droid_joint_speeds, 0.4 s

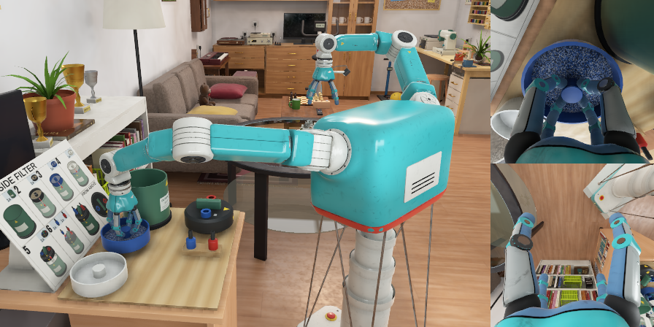R joints 127 66 -96 101 -55 90 147, 427 -208 320, 0 0 -100, 0 100 0, 126, tips 0 -73 123, 72 0 123, 0 72 123, -72 0 123. L joints 84 92 -109 69 -63 65 -64, 423 654 61, 0 0 -100, 64 -77 0, 25, tips 0 19 122, 19 0 122, 0 -20 122, -19 0 123. Torso joints 342. Base. Camera -588 1041 685, 71 -59 -38, -64 -77 0

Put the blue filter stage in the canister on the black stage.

[0.00, 0.00, 0.00, 0.00, 0.00, 0.00, 0.00, 0.00, 0.000, 0.000, 0.000, 0.000, 0.000, 0.000, 0.000, 0.000, 0.000, 0.000, 0.000, 0.000, 0.37, 0.18, 0.20, 0.01, -0.18, 0.57, 0.05, 0.92, 0.000, -0.017, -0.018, -0.019, 0.000, -0.030, 0.000, 0.020, -0.031, 0.017, 0.000, -0.030, 0.000, 0.000, 0.000, 0.000]
